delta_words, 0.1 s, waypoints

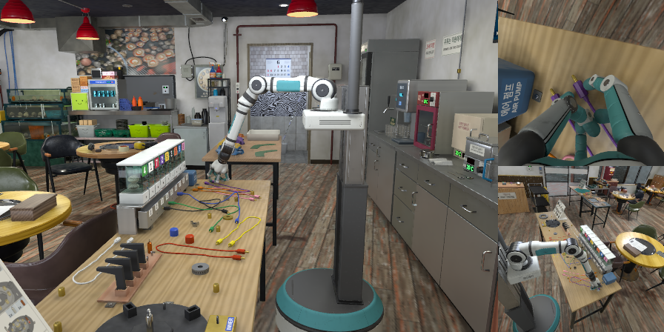R -218 577 2312, -37 86 36, 61 51 -60, 39, tips 0 28 99, 19 -7 147, 16 22 108, -16 22 109, -19 -6 147. Base. Camera 1418, 0 21 98, 100 1 0

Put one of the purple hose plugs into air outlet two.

R down 5 tipaway 0 close 1t500500500i500500500m500500500r500500500l500500500 B500500500
